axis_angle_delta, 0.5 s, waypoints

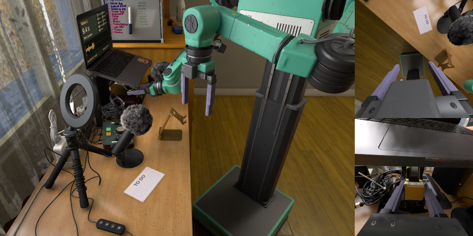R 276 -562 85, 45 -85 -26, -88 -47 0, 47. L 386 -57 262, 0 0 -100, 0 -100 0, 80. Camera 828 316 609, -58 -59 -56, -71 70 0

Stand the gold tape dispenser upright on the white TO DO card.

right position: -5.0 19.1 2.3; rotation: -0.33 -0.18 0.93 3.1; gripper: 3.7
left position: 0.0 0.1 0.0; rotation: -0.80 -0.60 0.11 0.2
